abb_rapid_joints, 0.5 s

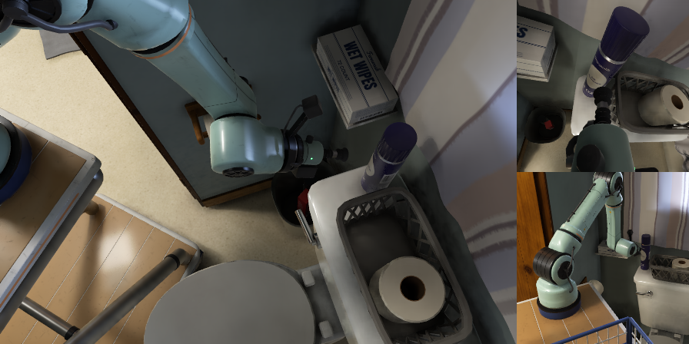R joints 64 50 10 118 2 -50 135, 564 -618 951, 51 -73 -45, -51 -68 52, 40. Camera 271 -658 1598, 29 23 -93, 46 -88 -8
MoveAbsJ [64.0,49.7,10.3,118.1,1.9,-50.3,135.2], vmax, fine, tool0;
g_MoveTo 40.0;

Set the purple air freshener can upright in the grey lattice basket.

MoveAbsJ [65.1,62.5,11.3,111.2,-3.3,-77.5,134.7], vmax, fine, tool0;
g_MoveTo 0.0;
